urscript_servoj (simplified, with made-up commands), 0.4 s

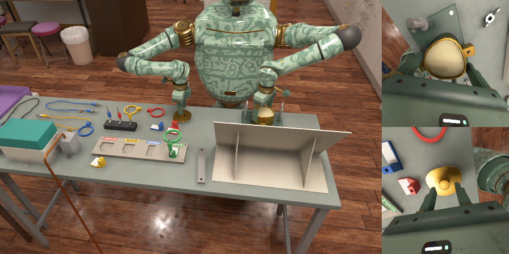R joints 77 57 -74 137 -141 120 133, 353 -217 53, -1 -1 -100, -99 11 1, 45. L joints -52 145 52 135 112 -70 -13, 351 153 62, 0 0 -100, 83 -56 0, 105. Torso joints 274. Base. Camera 1342 30 855, -72 -15 -67, -17 98 -4
right: servoj([1.3430, 0.9966, -1.2904, 2.3873, -2.4677, 2.0909, 2.3203])
right: rq_move(151)
left: servoj([-0.9021, 2.5229, 0.9126, 2.3599, 1.9598, -1.2293, -0.2304])
left: rq_move(12)
set_torso([0.274])
set_base([0.000, 0.000, 0.0000])

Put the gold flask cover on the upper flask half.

right: servoj([1.3382, 0.9967, -1.2925, 2.3852, -2.4717, 2.0864, 2.3203])
left: servoj([-0.8924, 2.5227, 0.9146, 2.3603, 1.9719, -1.2312, -0.2324])
left: rq_move(0)
